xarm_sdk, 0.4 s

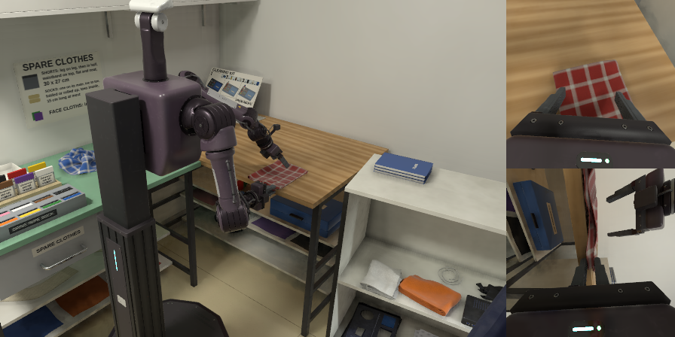R 528 -125 802, 100 -4 -9, 9 1 100, 14. L 685 -53 860, 58 -21 -79, -34 -94 0, 94. Base. Camera -770 -1034 1661, 71 55 -43, 62 -78 2
right.set_servo_cartesian([528.5, -125.5, 801.9, 95.0, 0.5, 88.0])
right.set_gripper_position(107)
left.set_servo_cartesian([684.5, -52.8, 859.9, -180.0, -38.2, -20.0])
left.set_gripper_position(729)
base.move(0.0, 0.0, 0.0)

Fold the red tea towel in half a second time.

right.set_servo_cartesian([527.4, -125.9, 801.0, 95.0, 0.5, 88.0])
right.set_gripper_position(0)
base.move(0.1, 0.0, 0.0)
